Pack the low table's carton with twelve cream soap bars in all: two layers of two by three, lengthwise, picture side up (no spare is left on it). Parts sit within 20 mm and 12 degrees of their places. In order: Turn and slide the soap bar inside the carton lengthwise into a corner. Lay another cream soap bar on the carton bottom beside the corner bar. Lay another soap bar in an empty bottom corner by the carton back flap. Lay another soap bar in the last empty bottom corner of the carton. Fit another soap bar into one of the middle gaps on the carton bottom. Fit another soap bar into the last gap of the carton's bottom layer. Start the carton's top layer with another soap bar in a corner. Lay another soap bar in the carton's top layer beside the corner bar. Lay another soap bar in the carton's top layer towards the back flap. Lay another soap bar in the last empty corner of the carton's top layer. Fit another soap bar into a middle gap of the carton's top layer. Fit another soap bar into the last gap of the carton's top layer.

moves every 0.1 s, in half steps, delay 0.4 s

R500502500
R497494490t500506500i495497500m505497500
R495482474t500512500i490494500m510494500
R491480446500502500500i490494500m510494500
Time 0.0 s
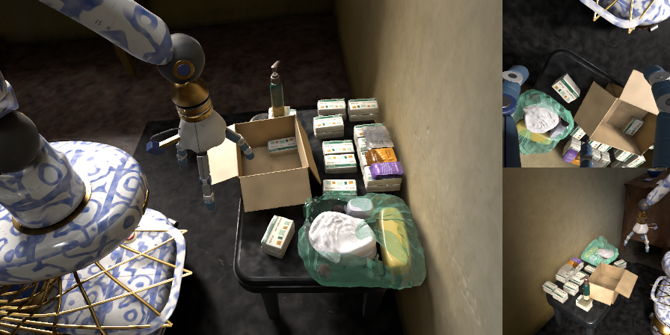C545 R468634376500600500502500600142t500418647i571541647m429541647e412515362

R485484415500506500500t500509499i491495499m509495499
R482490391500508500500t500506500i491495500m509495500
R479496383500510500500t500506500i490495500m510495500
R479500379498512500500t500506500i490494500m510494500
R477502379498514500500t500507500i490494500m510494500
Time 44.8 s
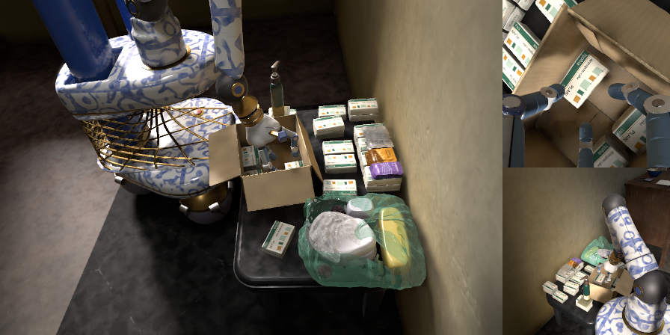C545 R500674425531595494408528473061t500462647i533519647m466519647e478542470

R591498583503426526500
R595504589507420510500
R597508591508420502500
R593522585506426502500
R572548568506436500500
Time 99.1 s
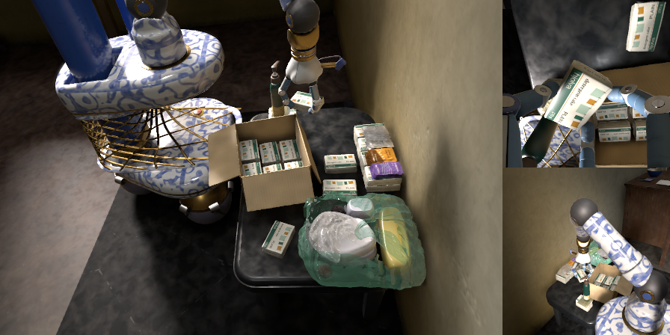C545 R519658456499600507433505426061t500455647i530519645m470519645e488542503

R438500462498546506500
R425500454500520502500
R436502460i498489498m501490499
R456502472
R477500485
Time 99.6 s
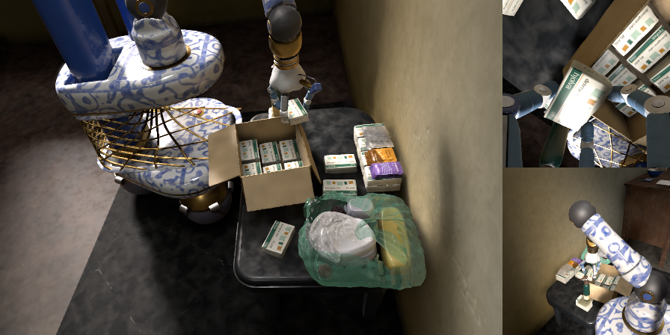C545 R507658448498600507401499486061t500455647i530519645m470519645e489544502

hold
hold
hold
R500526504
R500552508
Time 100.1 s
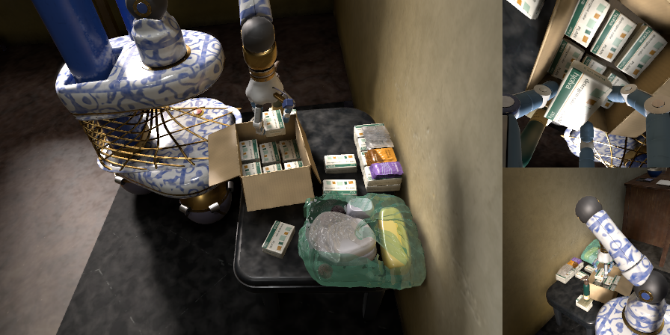C545 R495658441499600508400499490062t500455647i530519645m470519646e487542496

R501574512
R501582512502500500500
R501578510
R502564506
R502544502e513528487
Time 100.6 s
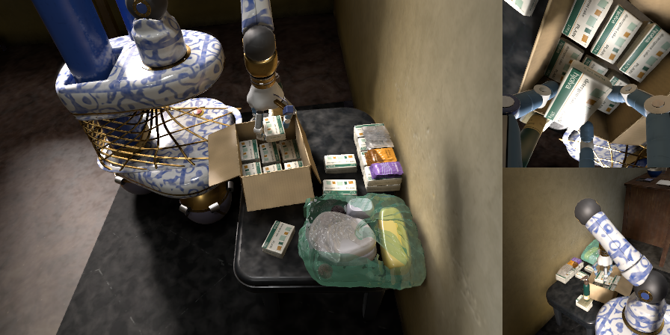C545 R495668442498600508401499490062t500455647i530519645m470519646e490547494

R502530500500500498500t500512498i497494499m502495499e510520491
R500516500t500504500i499497500m500498500
Rt500499500i501500500m499500500
R500500500502502500500t500499500i501500500m498500500
Rt500498500i502501500m498501500
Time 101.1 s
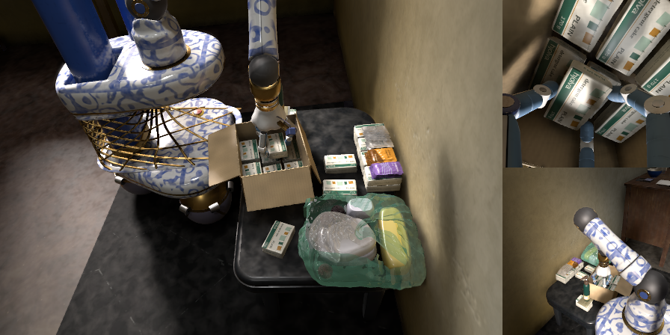C545 R495683444498600509401499490062t500455647i530519645m470519646e495557489

Rt500498500i503501500m497501500
R500502500502500498500t500495500i507503500m493503500
R498500500511502487500i509504501m491504501
R496498502519504475500t500503500i500498501m500498501
R494496500516506465500t500511500
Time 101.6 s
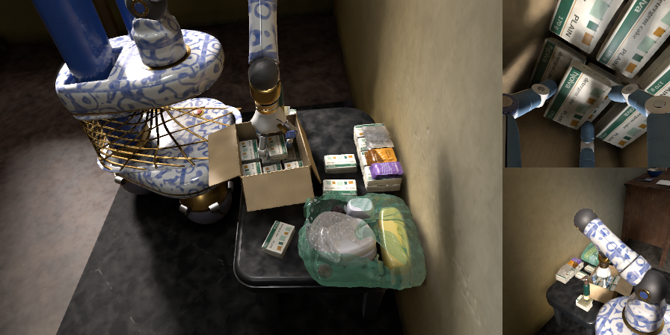C545 R495683444498600510400499491067t500452647i532521646m468520646e496557488

R494494498510508461500t500512500i496497500m504497500
R498496498506508462500t500501500i498498500m502499500
R508498500502506466500t500504499i492495498m508495498
R518500501501504474500t500502500i499499500m501499500
R522500503499502482500t500508499i495497499m506496499
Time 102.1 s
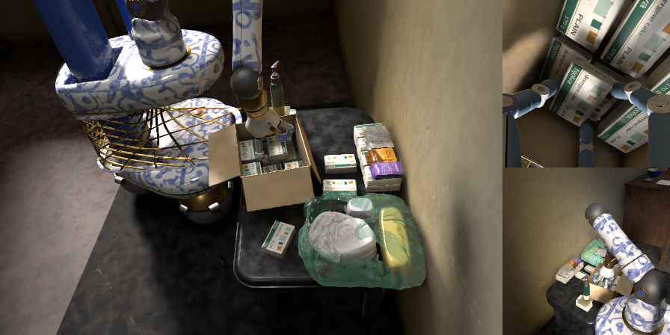C545 R495682444522596520403523496066t500457647i534520647m465520647e487552472

R522502503497502488500t500511498i491495498m509495498
R522502503t500501500i502501501m498501501
R518502503498500496500
R514502503498500498500m493504501
R508502502
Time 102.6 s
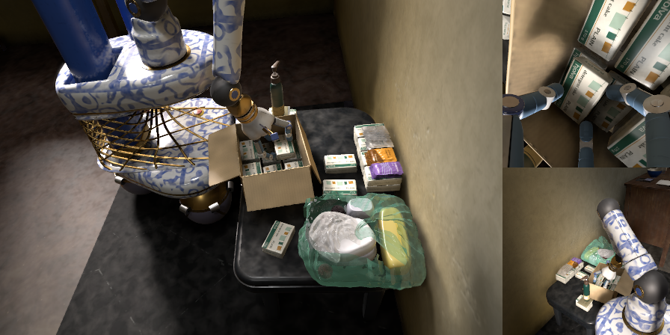C545 R500681444542589518410543499052t500464646i529517646m471517646e483552465

hold
hold
hold
R488484495498500502500
R477460487494498504500e485462523
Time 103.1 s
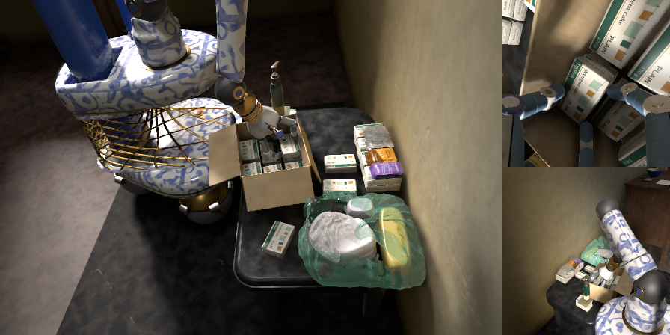C545 R503681445544588517410545499059t500462647i532519647m467519646e483552466

R473430484483482511500
R481412485473464518500t500497500i503501500m498501500
R521412481467450522500t500492500i508504500m493504500
R565432474463440524500t500487500i512507500m488507500
R596462468465434524500t500488500
R608486466471432522500t500493500
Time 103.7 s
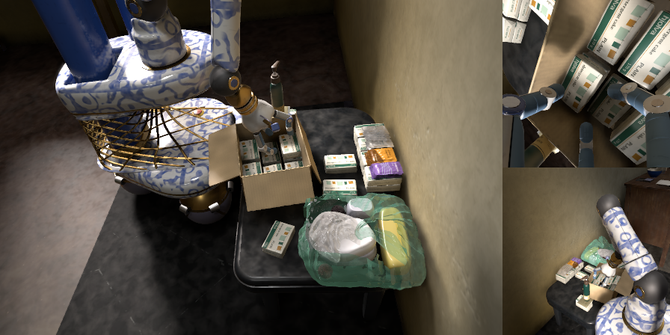C545 R499670442538592513409539487060t500462647i532519647m467519646e478539475

R614500463477430513500e555556519
R614508461484426503500e546560491
R606532464488426499500e538568468
R590560469490430499500e534576456
R559580481490440499500
